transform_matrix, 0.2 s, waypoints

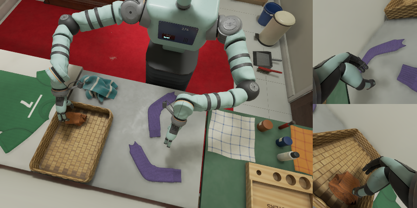R 579 -420 110, -1 0 -100, 100 2 -1, 50, tips 13 7 105, 18 70 106, 3 69 105. L 591 63 109, 0 0 -100, -99 11 0, 32, tips 13 -17 104, 17 -62 105, 3 -63 105. Base. Camera 798 -2 883, -42 -3 -91, -20 98 6
right matrix: -0.024 1.000 -0.006 0.579 1.000 0.024 0.002 -0.420 0.003 -0.006 -1.000 0.110; gripper: 0.050; thumb: 0.013 0.007 0.105; index: 0.018 0.070 0.106; middle: 0.003 0.069 0.105
left matrix: -0.114 -0.993 -0.005 0.591 -0.993 0.114 -0.002 0.063 0.002 0.004 -1.000 0.109; gripper: 0.032; thumb: 0.013 -0.017 0.104; index: 0.017 -0.062 0.105; middle: 0.003 -0.063 0.105
base: 0.000 0.000 0.000

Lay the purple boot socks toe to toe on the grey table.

right matrix: -0.177 0.984 0.000 0.603 0.984 0.177 0.002 -0.342 0.001 0.001 -1.000 0.124; gripper: 0.036; thumb: 0.013 0.016 0.105; index: 0.018 0.063 0.106; middle: 0.003 0.062 0.106
left matrix: -0.074 -0.997 -0.001 0.632 -0.997 0.074 -0.001 0.088 0.001 0.001 -1.000 0.093; gripper: 0.035; thumb: 0.013 -0.015 0.104; index: 0.017 -0.064 0.105; middle: 0.003 -0.063 0.106
base: 0.001 0.000 -0.001
